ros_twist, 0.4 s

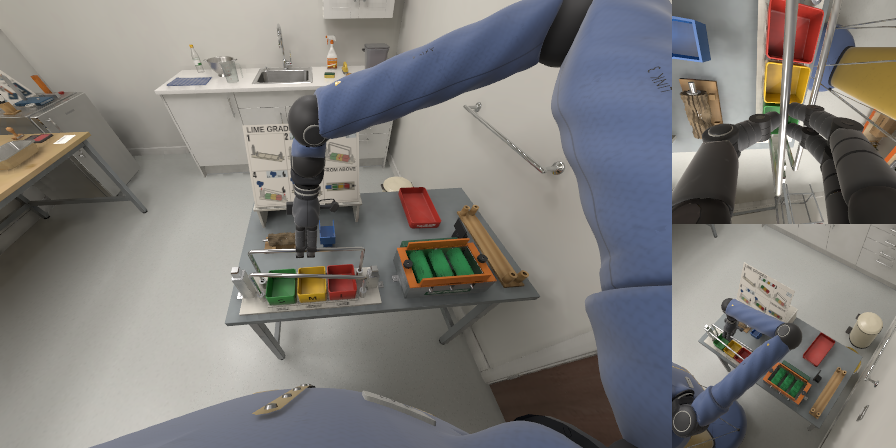R 513 136 210, -22 9 -97, -95 -26 19, 6, tips 0 -15 176, 15 13 178, -15 13 178. Base. Head 6 48. Camera 136 5 743, 67 7 -74, 10 -100 0

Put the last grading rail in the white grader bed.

twist: {linear: {x: 0.005, y: 0.002, z: -0.023}, angular: {x: 0.00, y: 0.00, z: 0.00}}
gripper: {position: 0.000}
thumb: {thumb_x: 0.000, thumb_y: 0.000, thumb_z: 0.000}
index: {index_x: 0.000, index_y: 0.000, index_z: 0.000}
middle: {middle_x: 0.000, middle_y: 0.000, middle_z: 0.000}
cmd_vel: {linear: {x: 0.000, y: 0.000}, angular: {z: 0.000}}
head: {pan: 0.00, tilt: 0.00}
